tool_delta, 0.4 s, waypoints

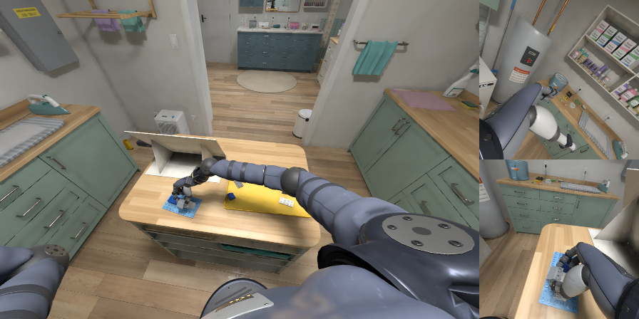R -250 628 332, -19 88 -44, -92 0 40, 15, tips 15 26 124, 16 68 125, 6 45 62, -10 42 56, -22 42 51. L -657 136 41, -66 29 69, 71 -4 70, 96, tips 15 12 123, 21 -106 124, 4 -106 125, -13 -107 122, -28 -104 102. Base. Head -23 47. Camera 705, 0 74 68, 100 0 0

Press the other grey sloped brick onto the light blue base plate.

R495513534504500491485t502514496i502486496m500500500r500501500l501499501 L500500499 B500500500
